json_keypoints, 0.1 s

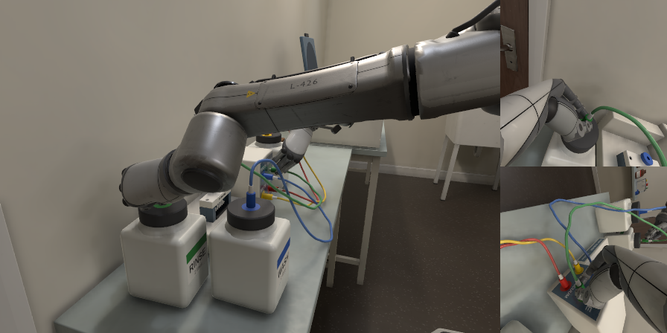R 702 -21 124, 60 -24 -77, 1 96 -29, 3, tips 16 36 133, 17 62 133, 7 49 67, -11 47 60. L 836 399 216, 24 -77 -59, -93 -36 8, 2, tips 17 -38 133, 18 -63 134, 7 -48 67, -11 -47 60. Base. Camera 530 874 452, 26 -91 -33, -96 -28 0
{"right": {"points": [630.4, 7.8, 215.5, 701.9, -31.9, 126.9, 702.2, -9.8, 120.2], "thumb": [16.3, 36.3, 133.5], "index": [17.4, 61.9, 133.5], "middle": [7.4, 49.1, 67.5], "ring": [-10.8, 46.7, 60.2]}, "left": {"points": [807.1, 491.0, 286.9, 826.1, 394.8, 216.9, 846.5, 402.7, 215.0], "thumb": [16.5, -37.6, 133.3], "index": [17.8, -63.1, 134.1], "middle": [7.0, -48.4, 67.2], "ring": [-10.7, -47.2, 59.9]}, "base": [0.0, 0.0, 0.000]}

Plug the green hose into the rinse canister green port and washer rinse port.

{"right": {"points": [634.9, 7.4, 215.4, 706.6, -30.6, 126.4, 706.8, -11.4, 120.6], "thumb": [18.3, 71.4, 117.4], "index": [24.9, 28.2, 113.7], "middle": [7.4, 49.1, 67.6], "ring": [-10.7, 46.7, 60.3]}, "left": {"points": [807.5, 490.8, 280.9, 826.8, 395.0, 210.4, 845.4, 402.1, 208.6], "thumb": [22.5, -73.7, 114.7], "index": [24.4, -29.2, 115.2], "middle": [7.0, -48.4, 67.3], "ring": [-10.7, -47.5, 59.6]}, "base": [0.2, 0.0, 0.000]}
